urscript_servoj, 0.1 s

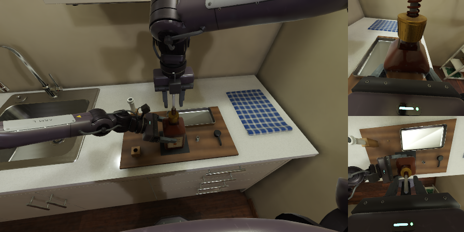R joints 134 14 -120 96 -69 40 168, 479 -50 267, -1 0 -100, 0 -100 0, 40. L joints 86 41 -117 99 -5 25 67, 479 -43 103, 0 -89 -45, -100 0 0, 88. Torso joints 814. Base. Camera 134 -9 611, 64 -8 -76, -12 -99 0
servoj([2.3315, 0.2500, -2.0893, 1.6699, -1.2020, 0.7019, 2.9277]) # right
rq_move(163) # right
servoj([1.5043, 0.7094, -2.0444, 1.7309, -0.0865, 0.4311, 1.1646]) # left
rq_move(51) # left
set_torso([0.814])
set_base([0.000, 0.000, 0.0000])

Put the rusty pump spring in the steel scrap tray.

servoj([2.2813, 0.2657, -2.0902, 1.6973, -1.1750, 0.6407, 2.9519]) # right
rq_move(232) # right
servoj([1.5076, 0.7097, -2.0455, 1.7331, -0.0899, 0.4274, 1.1644]) # left
rq_move(79) # left
set_base([0.000, 0.000, 0.0002])
